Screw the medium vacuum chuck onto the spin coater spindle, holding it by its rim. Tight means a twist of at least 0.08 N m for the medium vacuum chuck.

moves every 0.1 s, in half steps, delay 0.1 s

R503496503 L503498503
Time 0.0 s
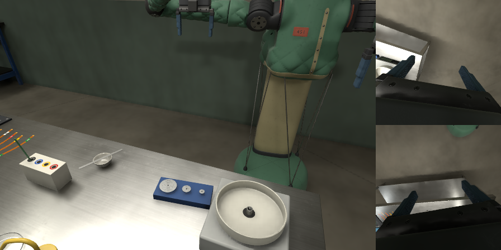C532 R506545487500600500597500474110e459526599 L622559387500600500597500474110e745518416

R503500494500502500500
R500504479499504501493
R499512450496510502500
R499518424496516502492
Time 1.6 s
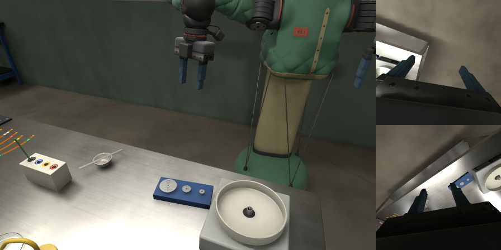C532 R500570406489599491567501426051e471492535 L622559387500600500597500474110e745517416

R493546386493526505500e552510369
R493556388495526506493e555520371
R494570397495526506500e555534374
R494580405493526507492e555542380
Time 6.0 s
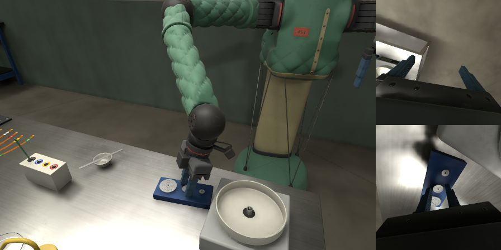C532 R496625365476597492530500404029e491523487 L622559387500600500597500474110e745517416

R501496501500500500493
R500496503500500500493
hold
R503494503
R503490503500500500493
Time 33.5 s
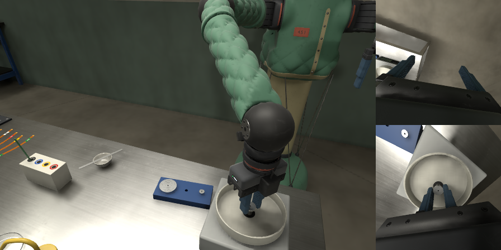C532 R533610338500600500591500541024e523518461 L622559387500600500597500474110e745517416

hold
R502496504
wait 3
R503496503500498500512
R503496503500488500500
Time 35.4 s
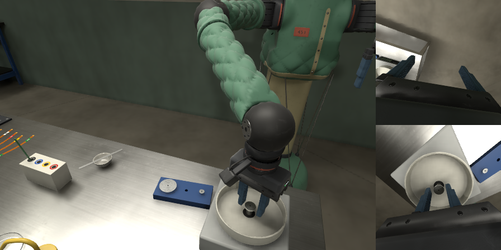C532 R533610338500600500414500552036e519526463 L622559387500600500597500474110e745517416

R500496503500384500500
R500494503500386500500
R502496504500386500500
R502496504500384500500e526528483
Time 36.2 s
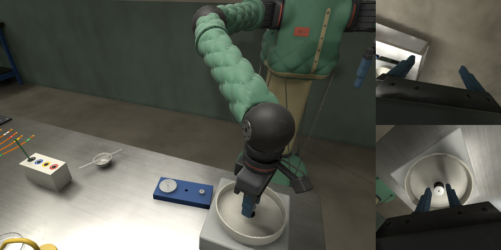C532 R533610338500600500455500411036e518530464 L622559387500600500597500474110e745517416

R500496503499384501500
R500496503500382500500
R500496503500384500500e530524479
R500496503500386500500
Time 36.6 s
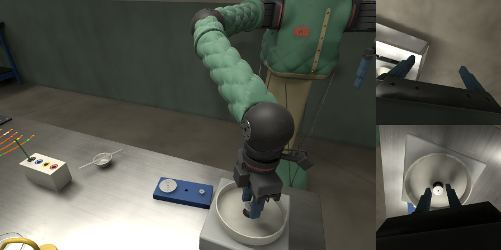C532 R533610338500600500536500407036e517532464 L622559387500600500597500474110e745517416

R502496504500384500500
R502496504500386500500
R500498503500386500500
R500496503499390501493
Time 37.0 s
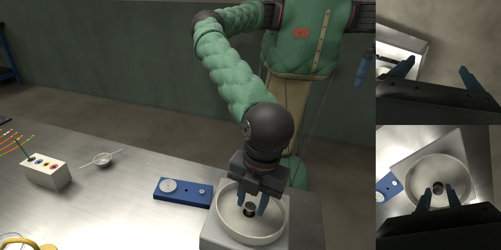C532 R533610338500600500593500463036e517533464 L622559387500600500597500474110e745518416

R501496501499430501500
R500496503500468500500
R500496503500494500493
R502496504
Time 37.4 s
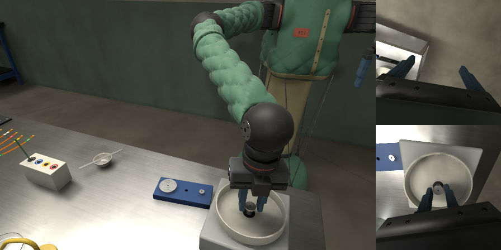C532 R533610338500600500600500494025e516534464 L622559387500600500597500474110e745518416

R503496503501500501493
hold
R503496503500500500500
hold
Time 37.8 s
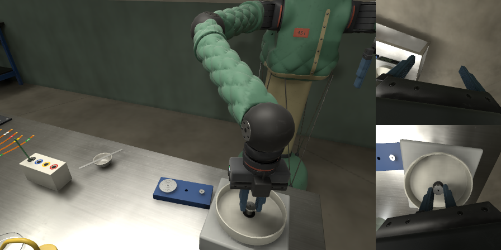C532 R533610338500600500600500495024e517534464 L622559387500600500597500474110e745518416

R502496504
hold
hold
R502496504500546500500e532508480
R503496503500594500500
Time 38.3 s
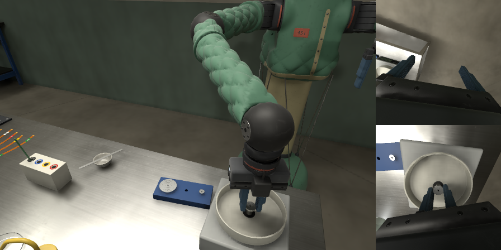C532 R533610338500600500597500474024e517533464 L622559387500600500597500474110e745517416

R503496503500616500500
R503496503500616500500
R503496503500618500500
R503496503500618500500
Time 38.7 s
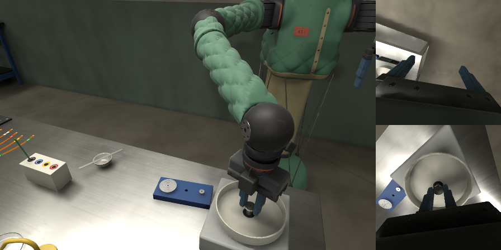C532 R533610338500600500556500417024e517532464 L622559387500600500597500474110e745517416

R503496503500618500500
R503496503500616500500e532510483
R503496503500616500500
R503496503500618500500
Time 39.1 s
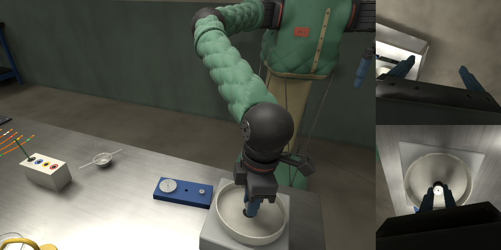C532 R533610338500600500466500406024e518530463 L622559387500600500597500474110e745517416

R503496503500618500500
R503496503500618500500
R503496503500616500500e534508477
R503496503499616501500
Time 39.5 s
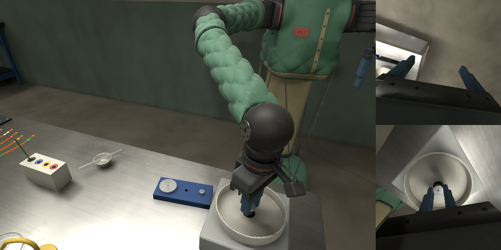C532 R533610338500600500408500462024e518528463 L622559387500600500597500474110e745517416

R501496501499616501500
R501496501500616500500
R501496501500616500500
R501496501499616501500
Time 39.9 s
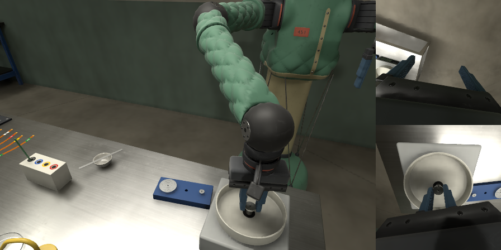C532 R533610338500600500410500543024e519527463 L622559387500600500597500474110e745517416

R501496501499616501500
R501496501500616500500e534510480
R501496501500614500500
R501496501499614501500
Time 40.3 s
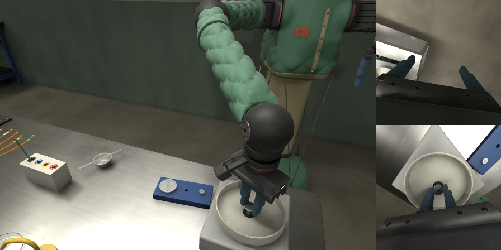C532 R533610338500600500461500592024e520524462 L622559387500600500597500474110e745517416

R501496501499616501500
R501496501500616500500
R500496503500616500500
R500496503500614500500
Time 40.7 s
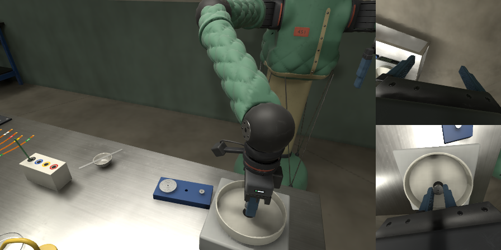C532 R533610338500600500550500586024e521522462 L622559387500600500597500474110e745517416

R500496503500614500500e537510477
R500496503500610500500
R503496503500570500500
R503496503500528500500
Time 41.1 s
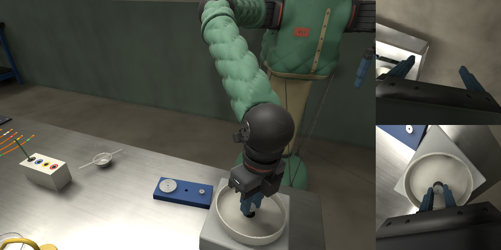C532 R533610338500600500591500541024e523519461 L622559387500600500597500474110e745517416

hold
hold
R502496504500498500513
R502496504500490500500
R502496504500452500500
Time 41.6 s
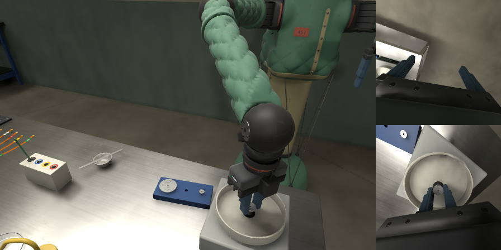C532 R533610338500600500590500543037e523519461 L622559387500600500597500474110e745517416

R500496503500412500500
R499496501500390500500
R500498503499382499500
R499498504500382500500
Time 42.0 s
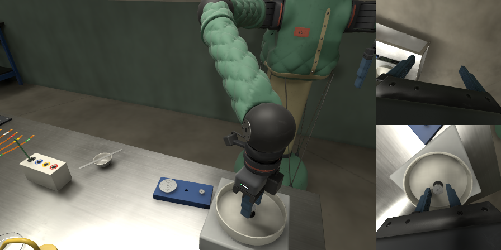C532 R533610338500600500541500591037e522522462 L622559387500600500597500474110e745517416

R499498504499384501500
R500494503499384501500
R500496503500384500500
R502496504500384500500e524534479
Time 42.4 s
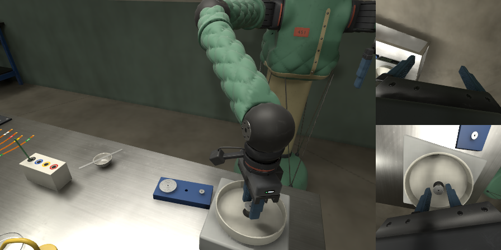C532 R533610338500600500461500592037e520524462 L622559387500600500597500474110e745517416

R500498503500384500500
R501494501500386500500
R502496504500386500500
R502496504500384500500
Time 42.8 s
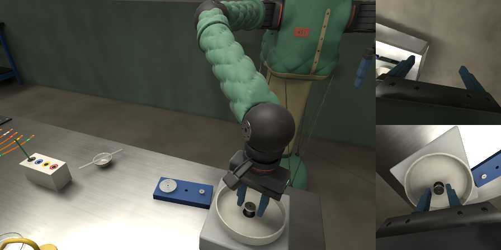C532 R533610338500600500406500534037e519526463 L622559387500600500597500474110e745518416

R500496503500382500500
R500498503500384500500
R500498503500384500500e526530483
R502496504500382500500
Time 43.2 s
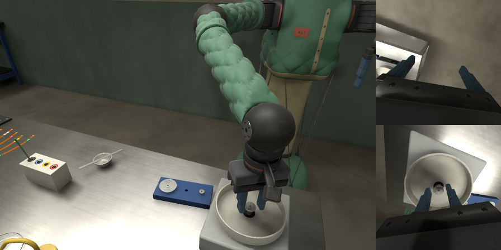C532 R533610338500600500407500463037e518529463 L622559387500600500597500474110e745518416

R501494501499384499500
R500496503500384500500
R499496504500386500500
R500496503500384500500e529524480
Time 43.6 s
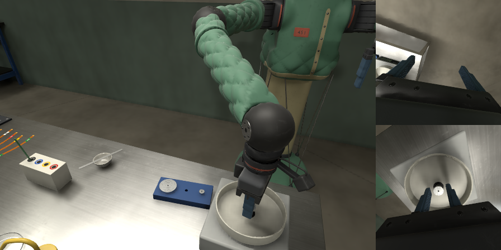C532 R533610338500600500474500403037e518531463 L622559387500600500597500474110e745518416

R500498503500384500500
R502496504500384500500
R502498504500386500500
R500496503500384500500
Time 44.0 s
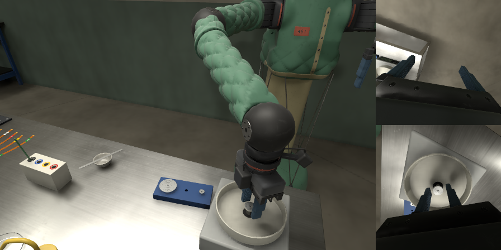C532 R533610338500600500554500416037e517532464 L622559387500600500597500474110e745517416

R500496503500386500500
R500496503500384500500
R500496503500392500493
R500496503500428500500
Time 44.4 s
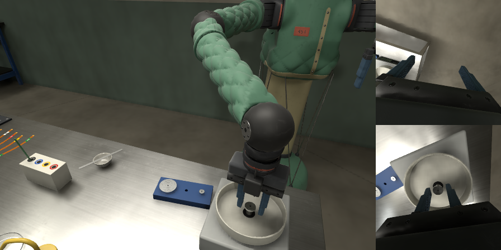C532 R533610338500600500596500472037e517534464 L622559387500600500597500474110e745517416

R502496504500470500500
R502496504499492501493
hold
R501496501500502500493
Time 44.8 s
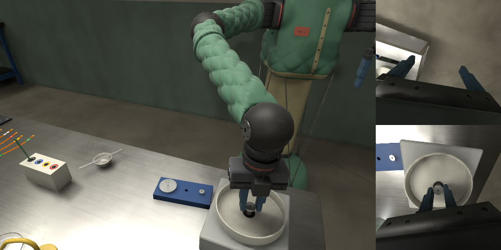C532 R533610338500600500600500495025e516534464 L622559387500600500597500474110e745517416

hold
hold
hold
R501496501500546500500e532510480 Le487510496
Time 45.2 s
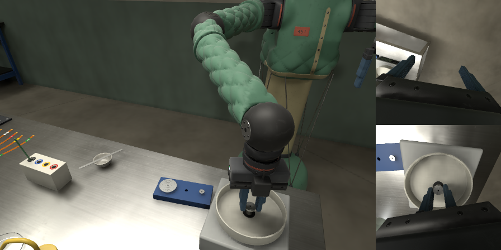C532 R533610338500600500600500494024e517534464 L622559387500600500597500474110e745517416

R503496503500592500500
R503496503500616500500
R503496503500616500500
R501496501500616500500
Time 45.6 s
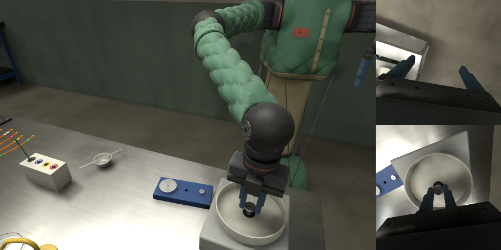C532 R533610338500600500571500430024e517533464 L622559387500600500597500474110e745517416

R501496501500616500500
R501496501499618501500e532508480
R501496501499618501500
R503496503499618501500
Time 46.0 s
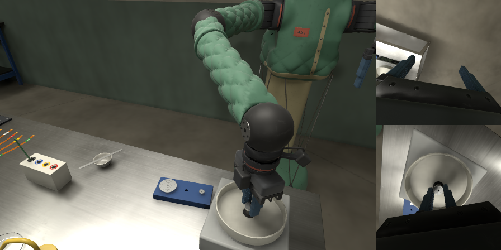C532 R533610338500600500507500400024e518531463 L622559387500600500597500474110e745516416

R503496503499616499500
R503496503499616499500
R501496501500616500500e536508478
R501496501500616500500
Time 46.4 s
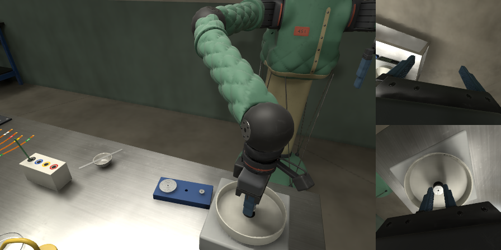C532 R533610338500600500424500436024e518529463 L622559387500600500597500474110e745517416

R503498503499616501500
R503496503499614501500
R503496503500616500500
R503496503500616500500
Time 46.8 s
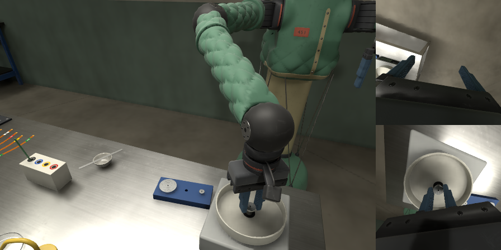C532 R533610338500600500401500512024e519527463 L622559387500600500597500474110e745517416

R503496503500616500500
R503496503500616500500e534508480
R503498503500614500500
R503498503500616500500
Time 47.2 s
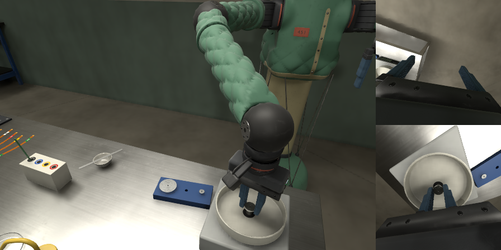C532 R533610338500600500441500581024e520524462 L622559387500600500597500474110e745517416

R503498503500618500500
R503498503500616500500
R503498503500616500500
R503498503500616500500
